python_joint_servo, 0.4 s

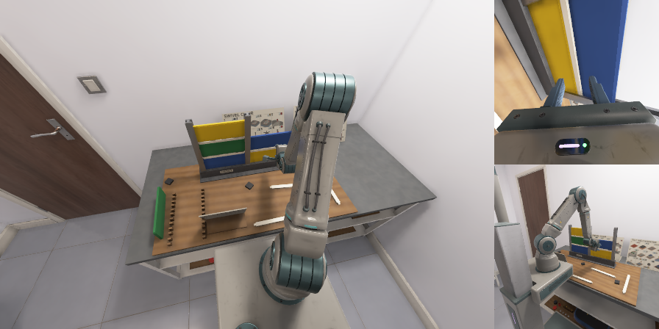R joints 22 37 2 133 -14 -49 -89, 589 -149 229, 86 -11 -50, 50 -6 86, 44. Torso joints 606. Base. Head -11 49. Camera 0 135 854, 64 -13 -76, -20 -98 0
arm.servo_j([0.389, 0.643, 0.041, 2.314, -0.238, -0.859, -1.552])
arm.gripper.move(0.044)
torso.move(0.606)
base.move(0.000, 0.000, 0.000)
head.move(-0.199, 0.859)

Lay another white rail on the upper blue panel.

arm.servo_j([0.420, 0.580, 0.048, 2.251, -0.304, -0.427, -1.474])
head.move(-0.197, 0.859)
